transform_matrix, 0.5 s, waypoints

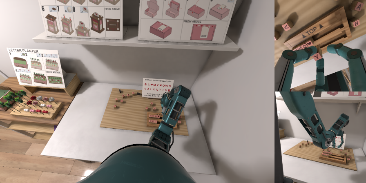R 488 -157 128, -18 1 -98, -86 -49 15, 25, tips 0 -18 153, 22 13 152, -17 10 153. Base. Camera 107 7 782, 64 6 -76, 9 -100 0
matrix: 0.484 -0.857 -0.175 0.488 -0.870 -0.493 0.008 -0.157 -0.093 0.149 -0.984 0.128; gripper: 0.025; thumb: 0.000 -0.018 0.153; index: 0.022 0.013 0.152; middle: -0.017 0.010 0.153
base: 0.000 0.000 0.000

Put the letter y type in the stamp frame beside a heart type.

matrix: 0.490 -0.854 -0.177 0.488 -0.867 -0.498 0.002 -0.157 -0.090 0.152 -0.984 0.076; gripper: 0.011; thumb: 0.000 -0.012 0.151; middle: -0.011 0.006 0.150
